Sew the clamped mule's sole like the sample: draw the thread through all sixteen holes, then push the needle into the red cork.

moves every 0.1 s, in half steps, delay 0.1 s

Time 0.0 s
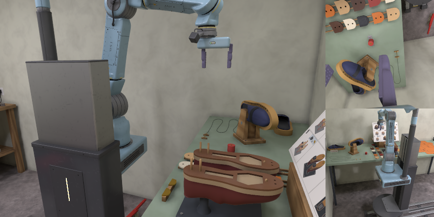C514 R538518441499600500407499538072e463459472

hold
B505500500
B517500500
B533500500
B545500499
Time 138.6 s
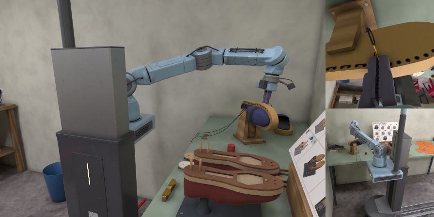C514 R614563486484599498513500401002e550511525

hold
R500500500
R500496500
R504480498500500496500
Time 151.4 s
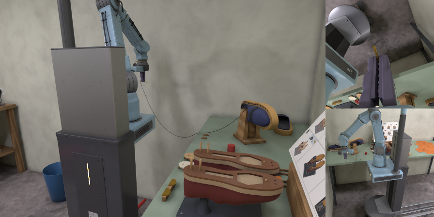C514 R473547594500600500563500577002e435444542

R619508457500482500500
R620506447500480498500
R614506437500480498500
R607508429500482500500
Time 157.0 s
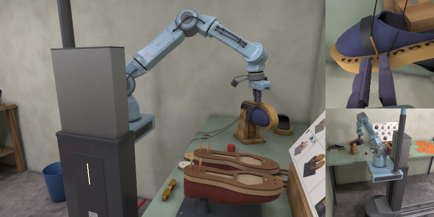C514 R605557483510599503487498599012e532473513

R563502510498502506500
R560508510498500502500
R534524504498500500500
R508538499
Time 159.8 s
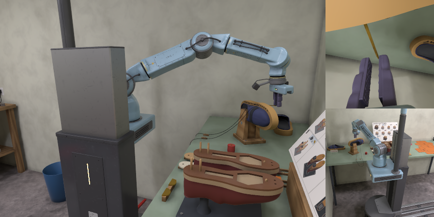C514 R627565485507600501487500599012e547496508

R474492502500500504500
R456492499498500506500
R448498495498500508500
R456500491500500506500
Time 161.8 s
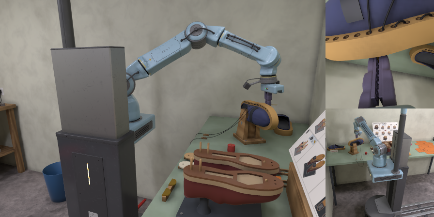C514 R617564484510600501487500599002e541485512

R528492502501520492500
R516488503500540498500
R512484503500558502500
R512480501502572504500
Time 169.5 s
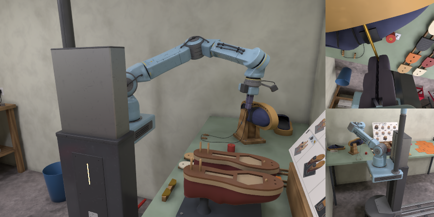C514 R592565477492600504512505401001e543498535

hold
hold
R502500500
R514496499500500498500
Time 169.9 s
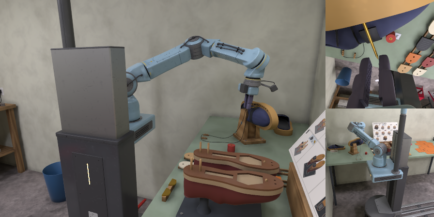C514 R591565477492600504512505401012e543498535

R526492498502500496500
R542494503502500494500
R552498507500500494500
R546502509500500494500
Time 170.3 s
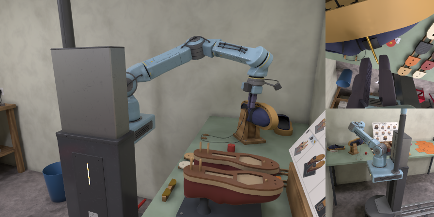C514 R598564477495600505512505401012e545500532

R526502508
R510500505
hold
hold
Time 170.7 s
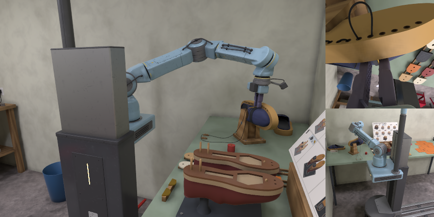C514 R603564479497600505512505401012e546501531

R500500500
hold
hold
R500500500500500500488
hold
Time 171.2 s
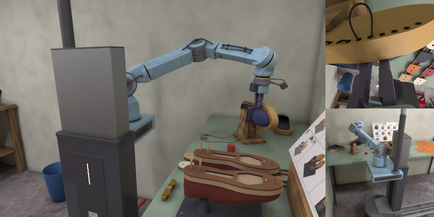C514 R603564479497600505512505401012e546501531

hold
hold
hold
hold
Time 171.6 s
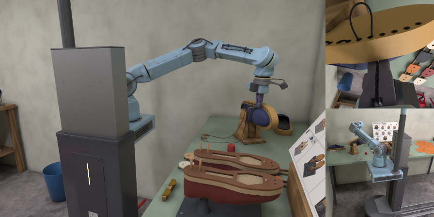C514 R603564479497600505512505401002e546501531

R498500500500500504500
R492498499497500512500
R482498497497500516500
R470498496499500516500
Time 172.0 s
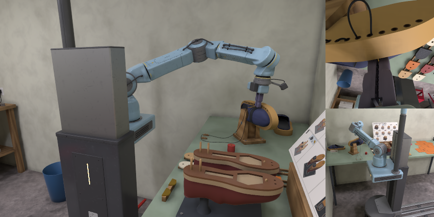C514 R602564478490599504512505401002e546502530

R456494493499498512500
R442490492498494502500e482476531
R430484502496488494500
R415482521497482490500
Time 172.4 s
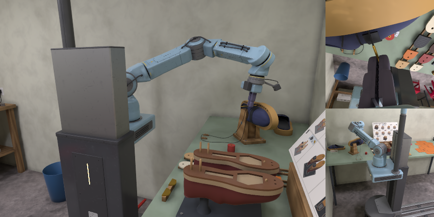C514 R592562477487599502515504401002e544499533

R409482546499478490500
R415484579500476494500
R426488600500476496500
R427490608500474496500
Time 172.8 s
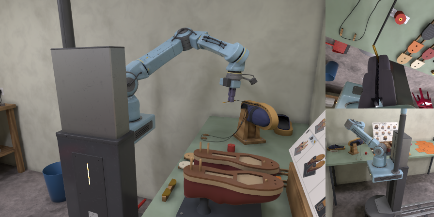C514 R574559490493600500531502405002e531486549

R427490606500474496500e405466584
R427490608500474496500
R427492610502474496500
R427492610502474496500
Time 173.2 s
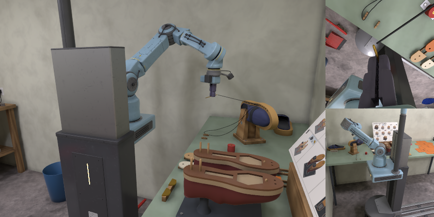C514 R557556515498600498550500414002e504477571

R425490612502474498500
R425490614502472500500
R425490616504472500500
R427490614502472500500
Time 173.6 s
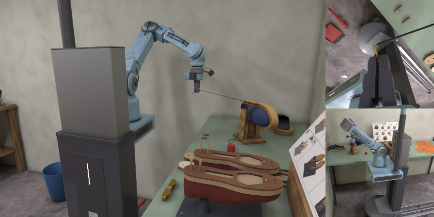C514 R541554538501600499566499425002e478472581

R427490612502472502500
R425490614502472502500e381502519
R421490611502474502500
R417490607502474502500
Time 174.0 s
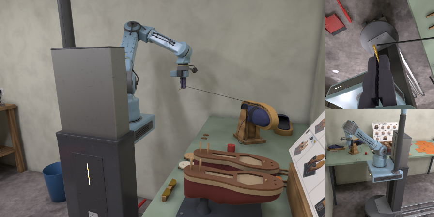C514 R525552560500600499579499439002e452473585

R412490599502472500500
R404490592502472500500
R396490586502474502500
R393490579500474502500
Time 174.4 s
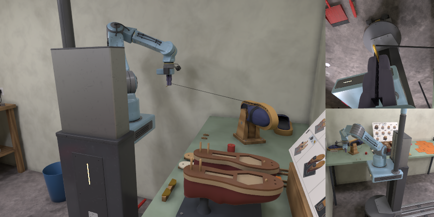C514 R505550579500600500589500455002e427473581

R387490569500474500500
R382490559502474500500
R381490547502474502500
R377490538500474502500
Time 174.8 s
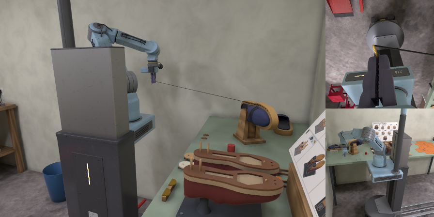C514 R483548590500600500596500471002e410475573

R374490532500474500500
R374492526500474500500
R374492524500474502500
R378490522500476502500
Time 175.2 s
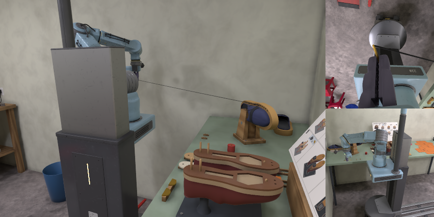C514 R456547597501600500599499490002e390476558

R386490521500476502500
R401492516500480500500
R425496513500484500500
R445496511500488500500
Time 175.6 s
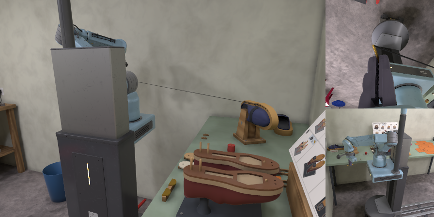C514 R433545601500600499600500506002e379479544

R467498508502494502500
R486500503
R496500500500498500500
hold
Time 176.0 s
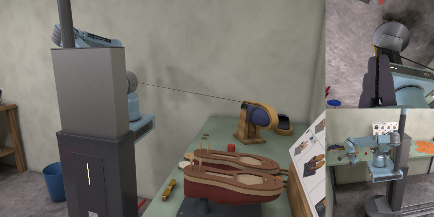C514 R427544602500600500599500510002e376480540

hold
R520500499500496500500
R540502495500492500500
R563504490500488502500
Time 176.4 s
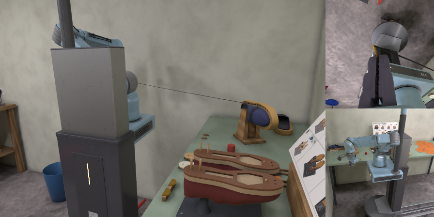C514 R430544602500600500599500513002e377479540

R579506487500484500500
R599506484500478500500
R615506481500474500500
R628506480500474500500
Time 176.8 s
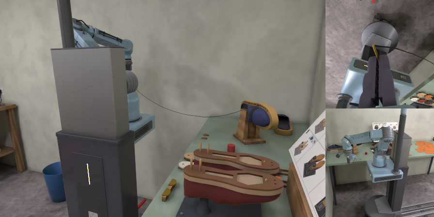C514 R452546598499600500596501529002e392469550

R628506480500474498500
R626508474500472498500
R626508468500472498500
R623506462500472498500
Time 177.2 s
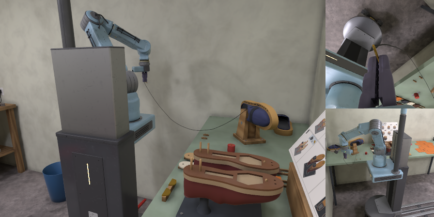C514 R476547593499600500589501546002e408462558

R623506454500472498500e609472527
R616506443500472500500e607476517
R610508435500472500500
R605506426500474500500
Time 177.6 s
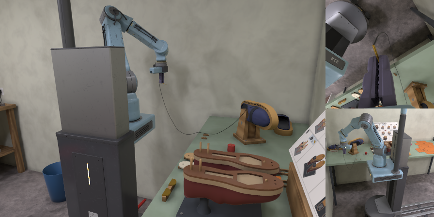C514 R502549582499600500577500564002e432456564

R599506416500474498500
R594508408498472498500
R586508401498472500500
R577506397500472500500
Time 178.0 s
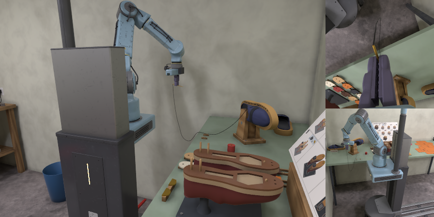C514 R523551564500600500562500579002e455451560

R569506392500472498500
R563506390498474498500
R561506390498474500500e576500463
R559506393500474500500e574504463
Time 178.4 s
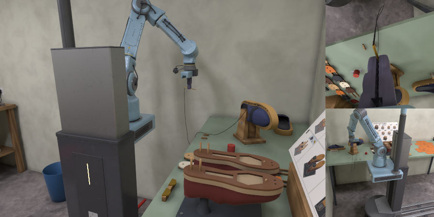C514 R538552540500600500544500590002e474448551

R557506389500474500500e575506459
R559506387498474498500
R557506391498474498500
R557506391500472498500
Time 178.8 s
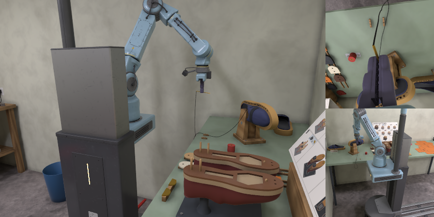C514 R551554517500600500525500597002e491450542

R559508385502472496500
R561508386502474492500
R561506384503472490500
R565508388505472490500
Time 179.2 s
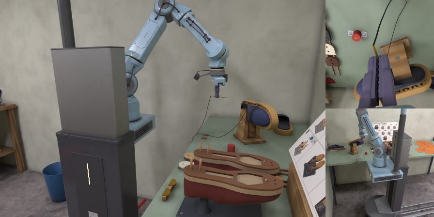C514 R564555492503600502504498600002e506453529

R569512396509474491500
R577520429509482489500
R584530467511490487500e557546457
R578530499509496487500
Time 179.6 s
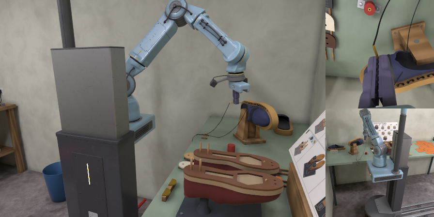C514 R579559473509599509487492599002e520460511

R568524508507498490500
R548512509
R530504506
R514502505
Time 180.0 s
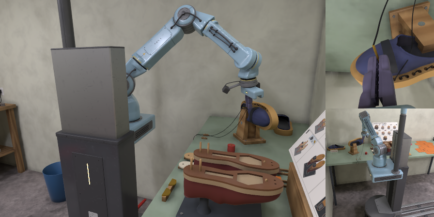C514 R592563474514598513485489598002e529469508

hold
R502500502
hold
hold
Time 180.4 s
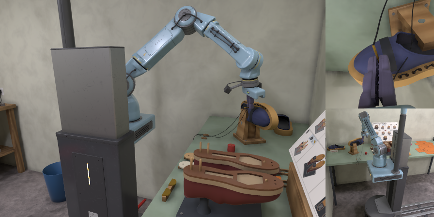C514 R593563474514598514485489598002e529469508

hold
R506500502
R512502503500500502500
R514502503
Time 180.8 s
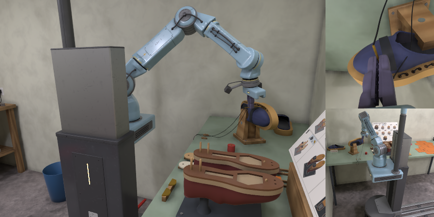C514 R594564475514598513485489598002e530470508

R514502501
hold
R502500500
hold
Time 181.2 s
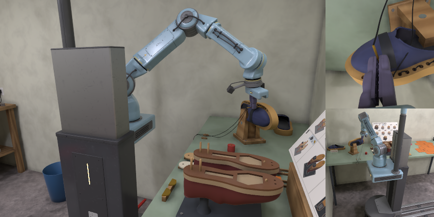C514 R596564475513598513485489598002e531472508

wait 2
R514500501
R530500504
R538500504
R534500504
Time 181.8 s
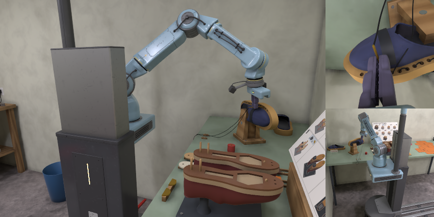C514 R600564476513598513485489598002e534475508

R522500503
R512500503
hold
R500500500500500500510
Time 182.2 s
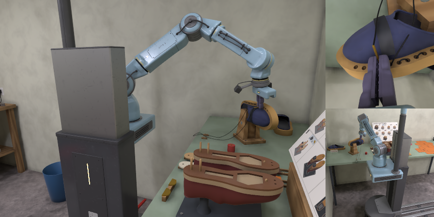C514 R604564476513598513485489598002e535477508

R500500500500500500506
R500500500
hold
R500498500
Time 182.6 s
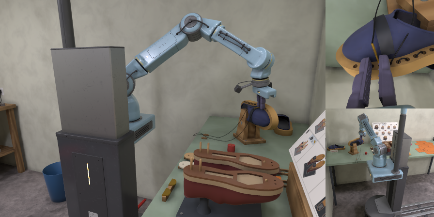C514 R604564476513598513485489598012e535477508

R496480502498502504500
R496462506496502508500
R519468509492500507500
R548488509490500507500
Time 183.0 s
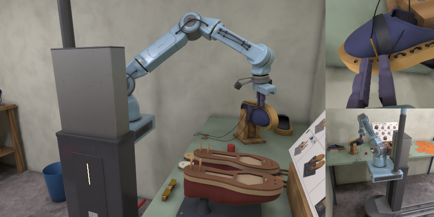C514 R604559477511599512487490599012e534475509

R565502510488500505500
R560508510488502501500
R534524504492502499500
R506538498496500500500
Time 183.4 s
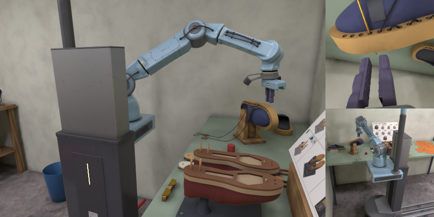C514 R616559479507600502487499599012e542487511

R496526498
R498508500498500498500
hold
hold
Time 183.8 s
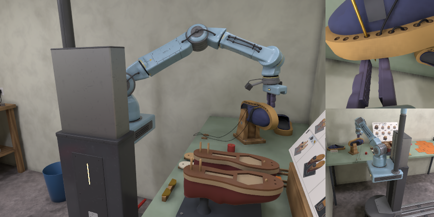C514 R616564479508600501487500599012e542488512

R498500496
R498500494500500500488
R498500494
hold
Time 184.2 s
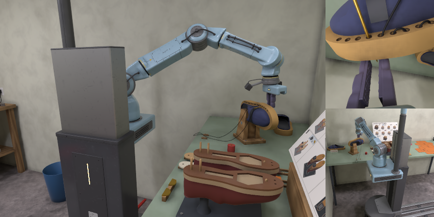C514 R616564478508600500487501599011e542487512

hold
hold
hold
R502500500
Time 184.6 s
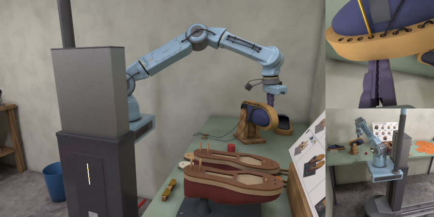C514 R616564478508600500487501599001e542487512

R514500503
R530500504
R546502507
R554504507
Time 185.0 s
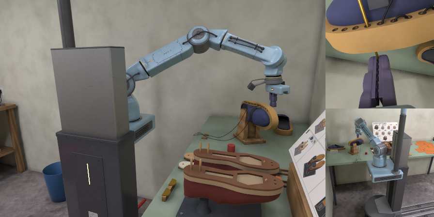C514 R620564478508600500487501599001e544490511

R544508505
R524510502
hold
R502502500500500500510
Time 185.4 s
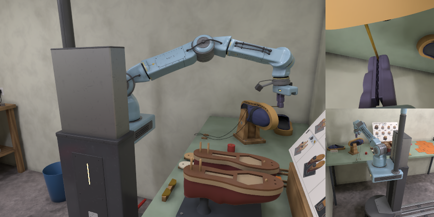C514 R628565479508600500487501599001e548500507

R500500500500500500506
hold
R500500500
R498500500
